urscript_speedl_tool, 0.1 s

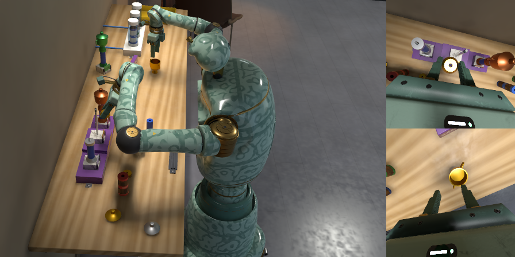R -98 1123 1963, 0 100 0, 31 0 95, 50. L -251 1036 1327, -49 87 -1, 0 1 100, 39. Base. Camera 1259, 6 63 77, 100 -9 0

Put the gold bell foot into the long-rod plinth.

speedl(in_tool([0.000, 0.000, 0.000, 0.00, 0.00, 0.00]), a=5) # right
rq_move(140) # right
speedl(in_tool([0.044, 0.102, -0.036, 0.00, 0.00, 0.00]), a=5) # left
rq_move(188) # left
set_base([0.000, 0.000, 0.00])
